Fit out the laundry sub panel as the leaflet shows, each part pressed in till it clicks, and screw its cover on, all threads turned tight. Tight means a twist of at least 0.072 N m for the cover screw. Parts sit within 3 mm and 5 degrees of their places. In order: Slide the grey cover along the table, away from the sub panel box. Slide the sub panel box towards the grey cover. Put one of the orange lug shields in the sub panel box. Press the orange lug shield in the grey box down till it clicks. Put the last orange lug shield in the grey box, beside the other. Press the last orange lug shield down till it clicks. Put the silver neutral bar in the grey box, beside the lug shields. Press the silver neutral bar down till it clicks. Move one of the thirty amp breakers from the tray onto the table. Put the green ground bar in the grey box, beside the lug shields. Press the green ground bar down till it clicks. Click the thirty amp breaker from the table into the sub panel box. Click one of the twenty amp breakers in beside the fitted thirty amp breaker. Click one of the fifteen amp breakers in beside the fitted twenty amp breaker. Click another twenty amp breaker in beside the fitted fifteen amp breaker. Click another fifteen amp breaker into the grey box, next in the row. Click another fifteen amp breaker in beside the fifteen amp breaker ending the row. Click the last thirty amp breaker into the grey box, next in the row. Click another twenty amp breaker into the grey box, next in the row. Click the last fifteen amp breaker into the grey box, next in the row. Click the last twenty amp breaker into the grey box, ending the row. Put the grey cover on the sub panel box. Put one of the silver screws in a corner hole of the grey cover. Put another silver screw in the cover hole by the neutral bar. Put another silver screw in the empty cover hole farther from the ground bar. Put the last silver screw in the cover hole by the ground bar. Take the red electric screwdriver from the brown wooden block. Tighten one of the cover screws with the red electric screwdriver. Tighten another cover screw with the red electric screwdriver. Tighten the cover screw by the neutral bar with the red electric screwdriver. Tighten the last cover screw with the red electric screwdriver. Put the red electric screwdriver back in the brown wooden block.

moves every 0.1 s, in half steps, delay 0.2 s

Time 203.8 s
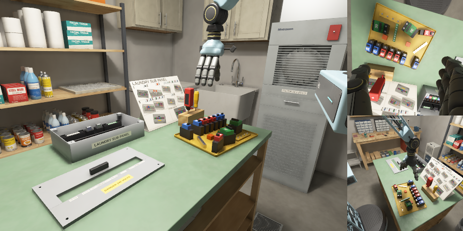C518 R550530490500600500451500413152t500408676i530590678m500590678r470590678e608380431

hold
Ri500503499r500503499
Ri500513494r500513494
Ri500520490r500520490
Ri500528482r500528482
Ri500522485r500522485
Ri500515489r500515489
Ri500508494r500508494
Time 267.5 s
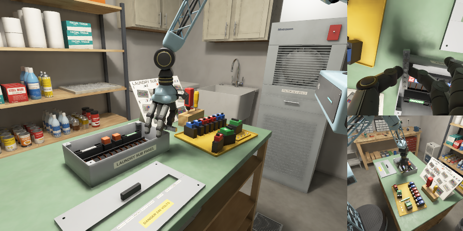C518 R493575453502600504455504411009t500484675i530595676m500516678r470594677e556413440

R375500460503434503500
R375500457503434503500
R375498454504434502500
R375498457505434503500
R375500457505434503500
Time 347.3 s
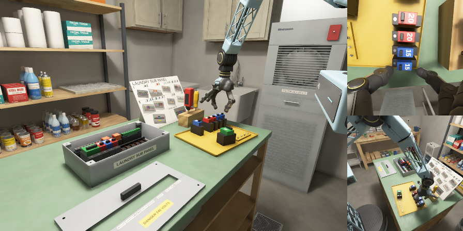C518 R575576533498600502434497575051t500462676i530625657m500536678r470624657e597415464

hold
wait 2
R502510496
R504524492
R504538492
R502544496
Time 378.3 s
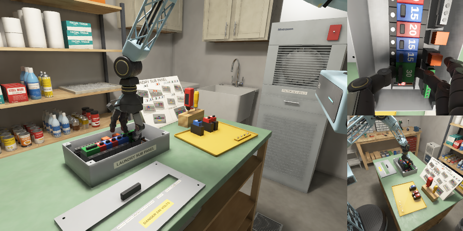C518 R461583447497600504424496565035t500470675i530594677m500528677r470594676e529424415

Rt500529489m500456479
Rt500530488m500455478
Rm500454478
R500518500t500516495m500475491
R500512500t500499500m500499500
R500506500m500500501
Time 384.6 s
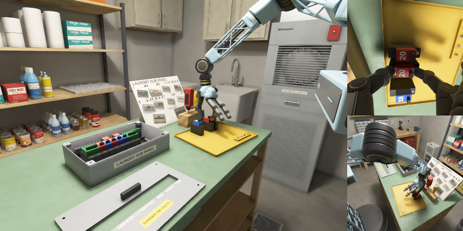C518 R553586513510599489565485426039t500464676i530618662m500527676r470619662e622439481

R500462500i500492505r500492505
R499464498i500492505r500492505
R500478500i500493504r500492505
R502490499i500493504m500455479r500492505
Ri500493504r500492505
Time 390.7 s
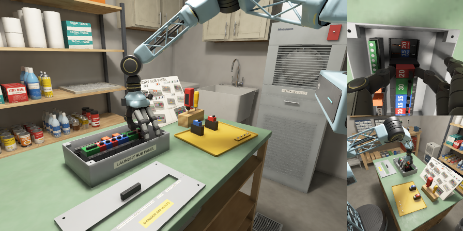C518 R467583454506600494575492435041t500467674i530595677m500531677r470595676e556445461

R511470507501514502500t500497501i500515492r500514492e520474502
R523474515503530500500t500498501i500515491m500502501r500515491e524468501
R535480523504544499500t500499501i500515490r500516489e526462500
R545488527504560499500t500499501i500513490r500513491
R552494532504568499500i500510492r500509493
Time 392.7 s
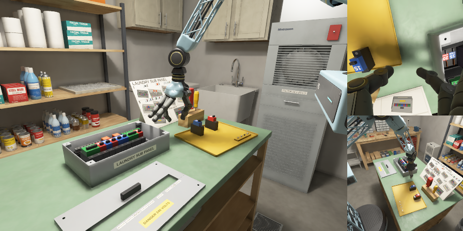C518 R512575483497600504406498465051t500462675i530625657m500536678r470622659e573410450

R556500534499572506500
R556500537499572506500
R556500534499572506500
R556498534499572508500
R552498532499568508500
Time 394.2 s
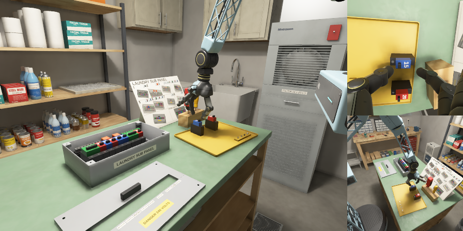C518 R539576500492599509435488575051t500462675i530625657m500536678r470622659e578406449

R499524496
R499540496
R499542498
R502534499
R502520499
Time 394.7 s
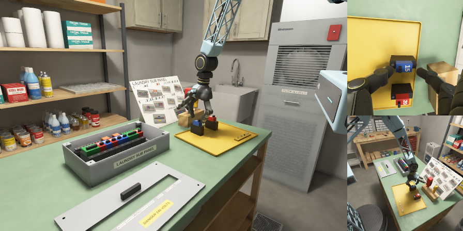C518 R538583499492599509435488575051t500462675i530625657m500536678r470622659e575411452

hold
hold
hold
Rt500503500m500497500r500503498
Rt500506500m500493500
Rt500509500m500490500
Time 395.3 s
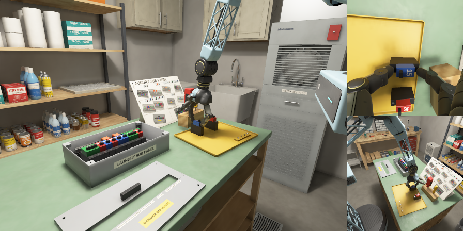C518 R538585499492599509435488575051t500462675i530625657m500536678r470622659e574412453

Rt500504500m500495500
Rt500504500m500501500
Rt500511497i500498502m500482494r500497502
Rt500523492i500495504m500463484r500493506
Rt500533486i500491507m500449473r500493506
R500492500t500532486i500492507m500452475r500492506
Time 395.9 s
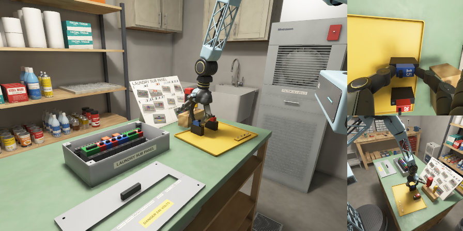C518 R538585499492599509435488575037t500469675i530624658m500529678r470623658e574413453

R500476500t500532487i500492506m500453476r500492506
R500464500t500530488i500492506m500455478r500492506
R500460500i500492505r500492505
R500470500t500529488i500492505m500456479r500492505
Rt500529489i500492505m500457480r500492505
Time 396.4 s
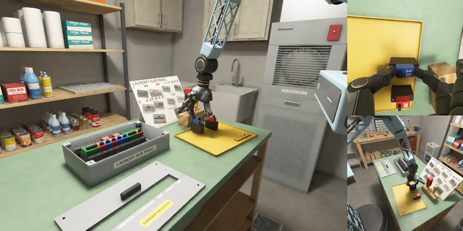C518 R538581499492599509435488575035t500470675i530612668m500528677r470612667e576408450

R500496500t500528489i500492505r500492505
Ri500493504r500492504
hold
R500496500i500498501m500458480r500495502
R500484500i500499500r500496502
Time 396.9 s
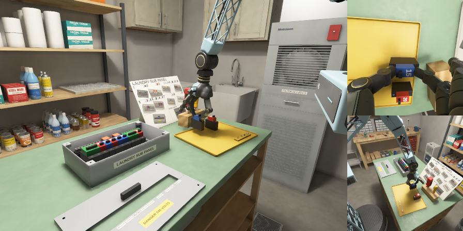C518 R538578499492599509435488575035t500470675i530600674m500528677r470599674e577407449

R497466500
R491444495i500498500
R479430486500498500500i500497501
R450430471500496500500
R425440455499496498500
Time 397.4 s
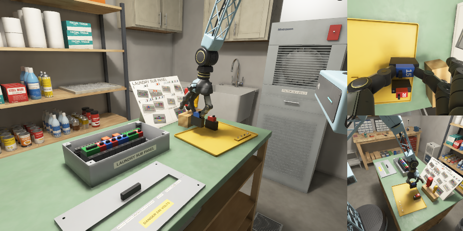C518 R537570499492599509435488575035t500470675i530598675m500528677r470594676e579401444

R405464443499494498500
R398484441499494498500
R397498440500494500500
R397500440500494500500
R396500438500494500500
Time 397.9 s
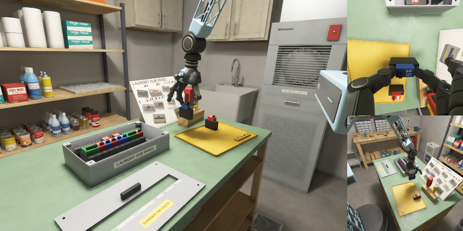C518 R517560487492599508431488572035t500470675i530596676m500528677r470594677e568397432

R396498438500494500500
R396498438500494500500
R397502440500494500500e447524466
R400516440500494500500e442534473
R407532446500494500500e440542477
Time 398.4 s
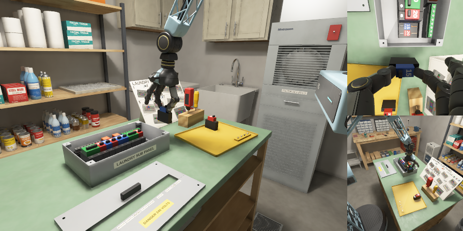C518 R490560471492599508428489568035t500470675i530596676m500528677r470594677e553402422

R433550459e443546487
R460558476e458546498
R485548491
R496532498
R500514500
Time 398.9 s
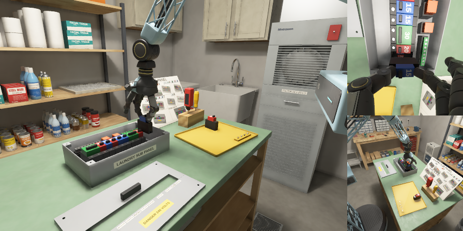C518 R472570461493599507425490566035t500470675i530596676m500528677r470594677e540412419

hold
hold
hold
hold
R498510494502498499500
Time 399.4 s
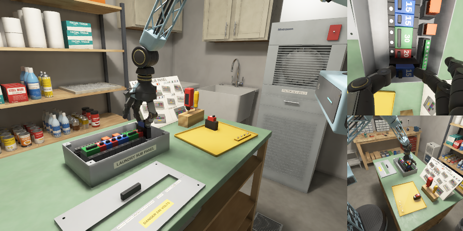C518 R472573461492599508425489566035t500470675i530596676m500528677r470594677e540414420

R497522487
R497528487
R497526493
R499522498
R499518498
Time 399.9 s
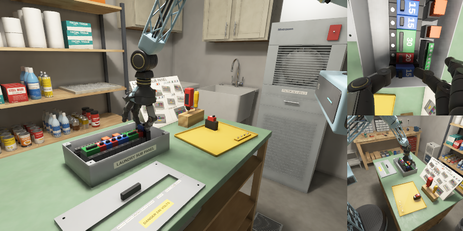C518 R472578459493599508425489565035t500470675i530596676m500528677r470594677e537417419

R499514498
R499512498
R500514500
R501516502
R501518502
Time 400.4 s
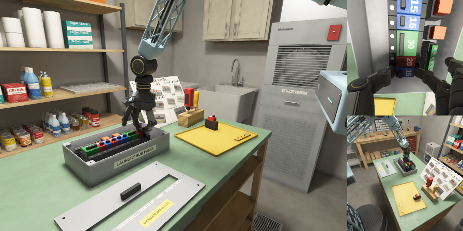C518 R471582458493599508425489565035t500470675i530596676m500528677r470594677e535420419

R501522502
R498522501t500528489i500499501m500456479
Rt500529488m500455478
hold
R501522502t500530488i500499500m500454477
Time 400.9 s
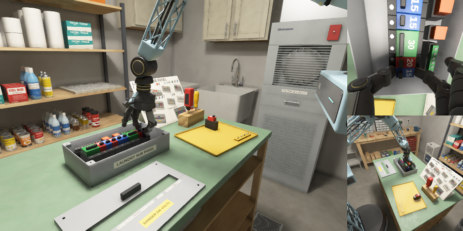C518 R471583458493599508425489565035t500470674i530595676m500528677r470594677e534420420

Rt500531488m500453477
R501518502t500516495m500474491
R500510500t500500501i500501500m500499500
R500504500t500499500m500500501
R502500499
R500498500t500499500m500499500
R500496500t500499500m500500499
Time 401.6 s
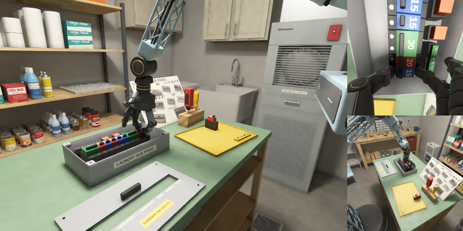C518 R471583458493599508425489565039t500468675i530595676m500530678r470594677e535420420

R500492500t500495500i500502499m500504499r500502499
R500486500t500493500i500515491m500507499r500516492
R504478502500504500500t500495500m500504500
R510474502499508498500t500498501i500516490r500517490
R522472508499520498500i500515489m500500501r500515489
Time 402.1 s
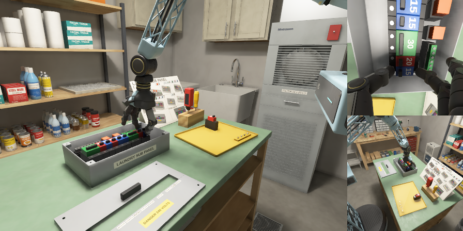C518 R471580458493599508425489566050t500462675i530605671m500535677r470606671e536418419

R537476517499534498500i500513490r500510492
R553486524499548498500r500510492
R564492528499560498500i500505496r500506495
R571496530499566498500i500503498r500505496
R574498530499568498500
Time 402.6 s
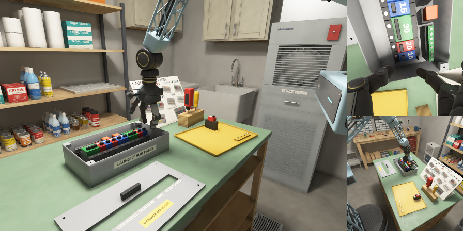C518 R482575463496600509451491587050t500462676i530622659m500536678r470623659e538412416

R576500531499568498500i500502499
R574500530502568499500
R574500530503568497500
R571500530503566497500
R572500532503566497500
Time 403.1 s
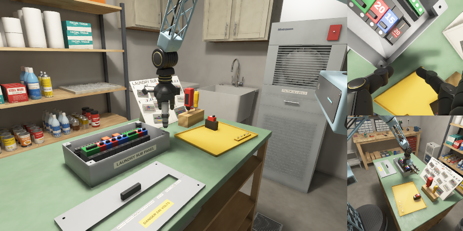C518 R501575470502600509509491599050t500462676i530625657m500536678r470624657e539410413

R573500533504568499500
R572500534504568499500
R569498537504568499500
R567500544503568500500
R563500546501568502500
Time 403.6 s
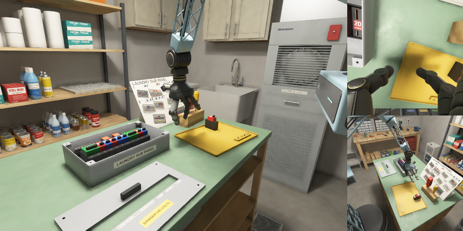C518 R519575479508599509564488576050t500462676i530625657m500536678r470624657e538410413

R561500553500566500500
R558500556500566500500
R555500558500566500500
R554498560498568501500e504524540
R556498560497568500500e504528543
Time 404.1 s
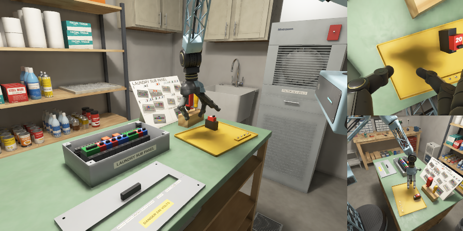C518 R534575492511599503596489527050t500462676i530625657m500536678r470624657e538415419

R558500561499568498500e502532540
R555502558499566496500e499538537
R554500560499566496500e499540537
R555500558499566496500
R555500558501564494500
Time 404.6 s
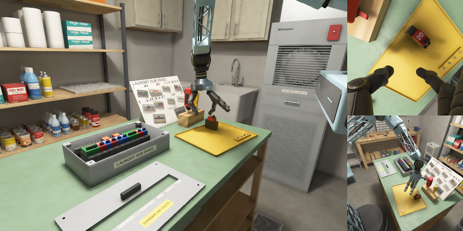C518 R550574508512599494592487463050t500462676i530625657m500536678r470624657e538423429

R549502551499558493500
R538502541501548494500
R528506531499534496500
R518506519500520497500
R509506508502510499500
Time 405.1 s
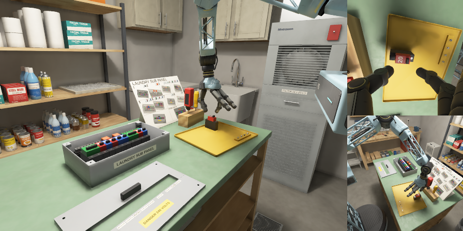C518 R560575519513598488567482428050t500462676i530625657m500536678r470624657e539433437

hold
R500500500500500500500
hold
hold
R500512500
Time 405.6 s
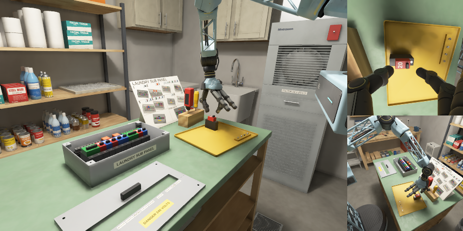C518 R560576519513598488565482426050t500462676i530625657m500536678r470624657e539435439

R500526500
R500540500
R498544501
R500534500
R500520500
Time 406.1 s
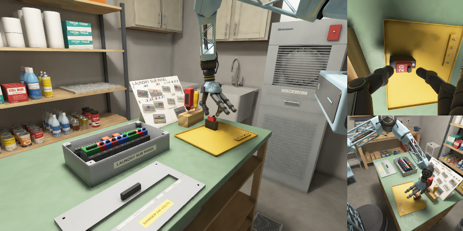C518 R560583519513598488565482426050t500462676i530625657m500536678r470624657e538439441

hold
R502504499
hold
Rt500502500m500498500
Rt500505500m500495500
hold
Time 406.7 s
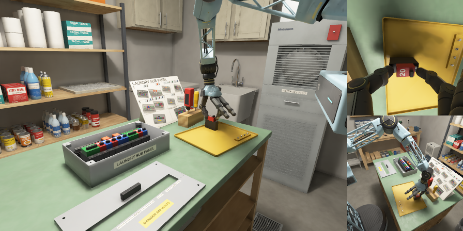C518 R560585520513598488565483426049t500462676i530625657m500535678r470624657e538441442

Rt500505500m500495500
Rt500501500m500499500
Rt500513497i500498502m500480494r500498502
Rt500526491i500495505m500462484r500495504
Rt500536485i500491508m500449474r500491508
R500498500i500491507m500452475r500492507
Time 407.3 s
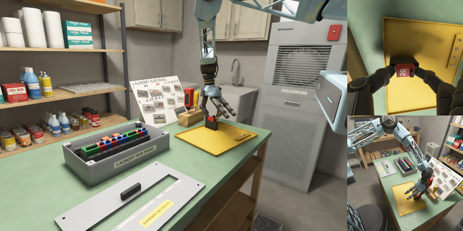C518 R560585520512599488565483426041t500465676i530623659m500530677r470623659e538441442

R500484500t500537485i500492506m500453477r500492506
R500470500i500492506m500454478r500492506
R500460500t500538484i500492505r500494504
R500464500i500492505r500498501
R498476501
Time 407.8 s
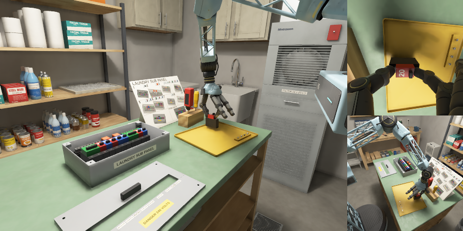C518 R560581519513598488565483426040t500465676i530610668m500528676r470608670e539438440

Ri500494504
Ri500494503
hold
hold
R502482499i500497501m500454479r500505497
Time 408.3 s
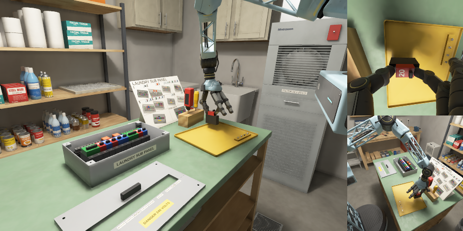C518 R560578520513598488565482426040t500465676i530600674m500528676r470603673e539436440

R499462498i500496502
R495434497
R486420489
R454426468500498500500
R417448446501496502500
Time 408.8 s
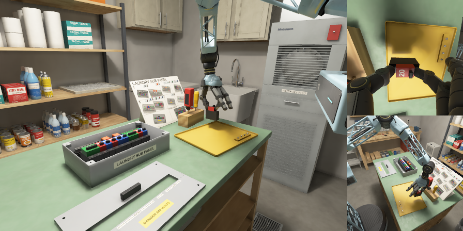C518 R559567519513599488565483426040t500465676i530596676m500528676r470608671e540429435

R391474429501494502500
R384490424501494502500
R386500423500494503500
R384500424500496503500
R384500424501496502500
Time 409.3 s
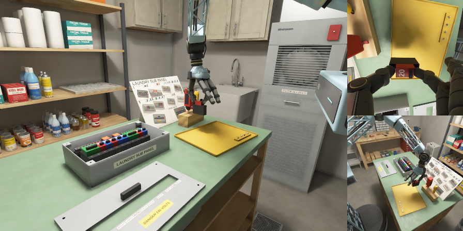C518 R534560502511599490569485429040t500465676i530596676m500528676r470608670e532422417

R384500424503494503500
R386498423503494503500e468504428
R387498424501494504500i500499500m500455480
R386500423500494503500
R384502424500494503500
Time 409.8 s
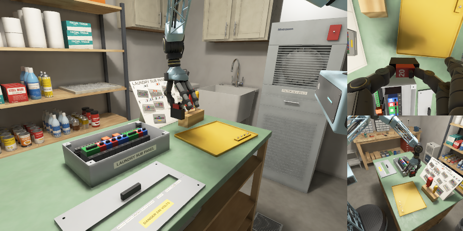C518 R505560483510599492572488432040t500465676i530595676m500528676r470608670e524422399

R388510426501496502500
R396524430503496503500
R427548451
R463564476500498503500
R491560495
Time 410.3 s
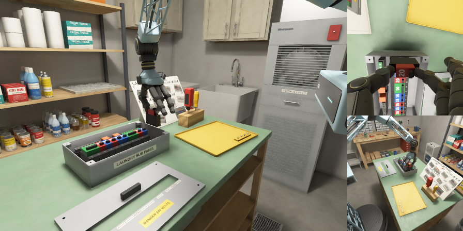C518 R478567465509599494575489434040t500465676i530595676m500528676r470608670e517429387

R500540500
R500516500
hold
hold
hold
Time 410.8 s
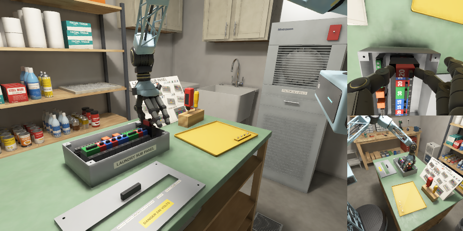C518 R477574465508599494575490435040t500465676i530595676m500528676r470608670e514434389

hold
R497512497
R495524494
R494530492
R493524495
R497520497
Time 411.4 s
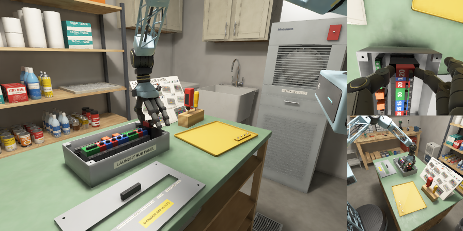C518 R476577464508599493575490435040t500465676i530595676m500528676r470608670e513437389

R500518500
R500516500t500539483m500456481
R502514499t500534486m500455477
R500514500t500531487m500453475
R501516502t500530488m500454476
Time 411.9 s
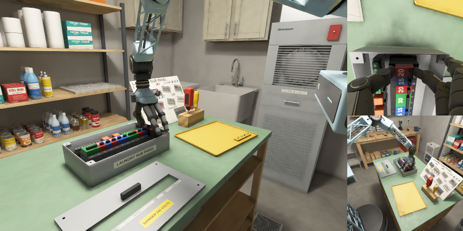C518 R476582464508599494575490435035t500469675i530595676m500527677r470608670e512440390

R503522500
R502526499
hold
Rt500531487m500453476
hold
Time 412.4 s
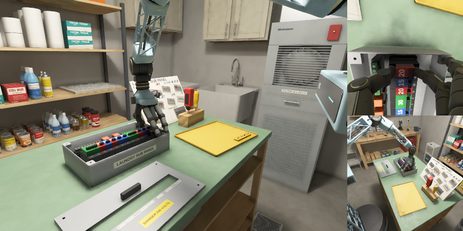C518 R475583464508600494575490435034t500470674i530596676m500528676r470608670e512440390

hold
R504518502t500516495m500474491
R504510502t500499500i500499500m500499500
R503506500i500499500m500500501
R503502500t500499500i500500501
R503498500t500499500i500500501m500499500
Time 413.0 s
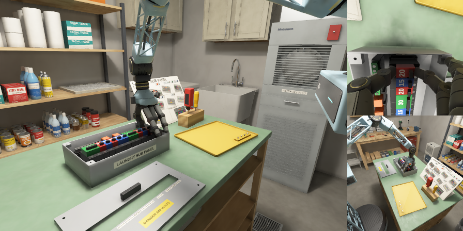C518 R475583464508599494575490435038t500469674i530596675m500530677r470608670e512440390

R503496500t500499500m500499499
R503490500t500495500i500501499m500504499r500501499
R501484502t500493501i500514492m500506500r500508494
R501478502t500492502i500517490m500506501r500511492
R500476500501500502500t500496501i500517490r500511492
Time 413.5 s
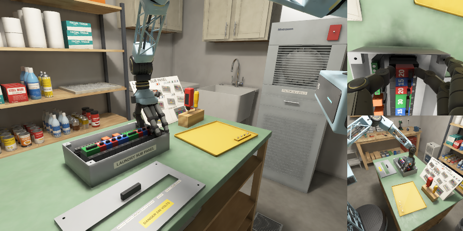C518 R476581464508599494575490435045t500465674i530598675m500533677r470607671e513439389

R502466499505500506500i500516489r500507495e509470480
R502458499509500511500i500513490r500505496
R503460497509500511500r500505495
R503474500506500508500r500506495
R500488500i500502498r500505496
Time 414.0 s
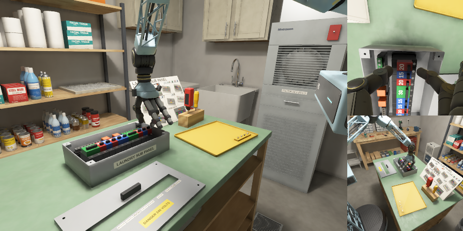C518 R476573464502600498576497435052t500461675i530622659m500537678r470619662e516430385

R499496498501500502500
Rr500504496
hold
hold
Rt500497502i500499501m500503501r500502498
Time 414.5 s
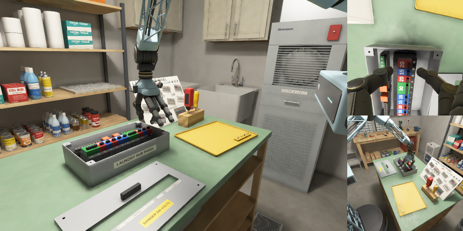C518 R476571464500600500575500434052t500461675i530624657m500537678r470621660e517428384

Rt500484505i500491507m500516504r500495504
Rt500465505i500479515m500529504r500485511
Rt500454501i500472518m500544501r500476515
Rt500463498i500474515m500540497r500481511
Rt500478496i500483508r500490504
Rt500488495r500500499
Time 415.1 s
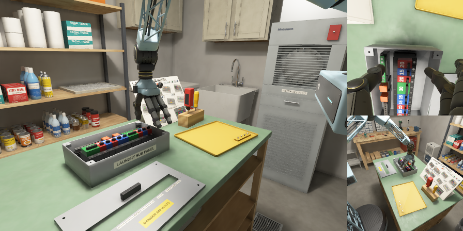C518 R476571464500600500575500434123t500425681i530603673m500572682r470600675e517428384

Rt500493497r500504497
Rm500501499r500505496
R499498493t500500499i500497500m500497499r500498497
R501496479t500506499i500493500m500494499r500495497
R501496453t500510500i500490500m500491500r500491498
